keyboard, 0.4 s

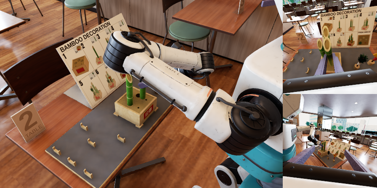R 531 380 919, -98 7 -19, -19 2 98, 128. L 10 582 708, -73 59 34, 43 1 90, 22. Base. Camera 1464, 0 67 74, 100 0 0

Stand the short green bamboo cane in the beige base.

L> d2 w6 x22
